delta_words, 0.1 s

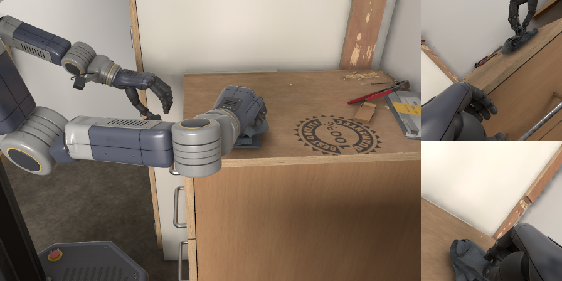R 54 336 617, 26 74 62, 29 -68 68, 2, tips 12 36 125, 20 53 126, 2 53 128, -13 49 122, -28 48 109. L -139 421 827, 47 88 -6, -87 48 12, 30, tips 15 -24 124, 21 -70 125, 4 -69 125, -13 -70 122, -27 -72 109. Base. Camera 561, 0 53 85, 100 0 0

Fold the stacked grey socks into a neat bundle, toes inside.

R right 1 down 1 near 1 tipaway 0 close 2t508540479i499476489m503484491r501498499l500500500 L right 0 open 1t500500500i500500500m500500500r500500500l500500500 B500500500
